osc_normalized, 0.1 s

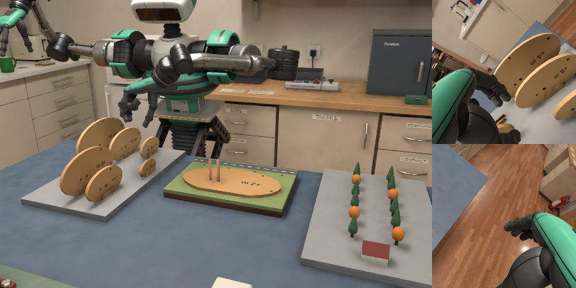R 431 -392 323, 0 -1 -100, 100 0 0, 96, tips 15 -12 123, 21 106 124, 4 106 125, -13 107 122, -28 104 102. L 507 99 153, 20 -18 -96, 4 98 -18, 42, tips 15 -19 124, 23 -76 126, 7 -75 125, -10 -40 66, -21 -39 60. Base. Camera 1371 673 453, -87 -34 -35, -36 93 -2

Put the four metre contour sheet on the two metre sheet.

[0.000, 0.000, 0.000, 0.000, 0.000, 0.000, -1.00, 0.000, 0.000, 0.000, 0.000, 0.000, 0.000, 0.000, 0.000, 0.000, 0.000, 0.000, 0.000, 0.000, 0.000, 0.000, -0.037, -0.143, 0.014, -0.021, -0.016, -0.007, 0.13, 0.000, 0.000, 0.000, 0.000, 0.000, 0.000, 0.000, 0.000, 0.000, 0.000, 0.000, 0.000, 0.000, 0.000, 0.000, 0.000, 0.000, 0.000]
